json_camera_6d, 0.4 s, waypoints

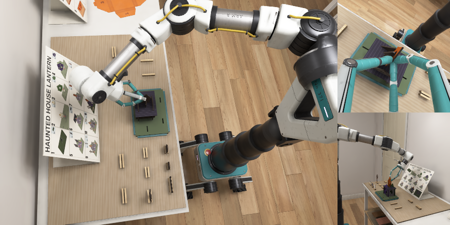R -112 -56 1079, 55 16 82, 17 94 -30, 0, tips 0 -8 199, 5 2 198, -4 2 199. Base. Camera 1174, 12 -33 -94
{"arm": {"position": [-0.112, -0.056, 1.079], "rotation": [0.818, -0.303, -0.489, 0.169, 0.939, -0.298], "gripper": 0.000, "thumb": [0.000, -0.008, 0.199], "index": [0.005, 0.002, 0.198], "middle": [-0.004, 0.002, 0.199]}, "base": [0.000, 0.000, 0.000]}

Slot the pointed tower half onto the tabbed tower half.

{"arm": {"position": [-0.114, -0.053, 1.091], "rotation": [0.819, -0.303, -0.488, 0.170, 0.939, -0.298], "gripper": 0.005, "thumb": [-0.001, 0.007, 0.193], "index": [0.000, -0.008, 0.195], "middle": [0.005, -0.011, 0.193]}, "base": [0.000, 0.000, 0.000]}
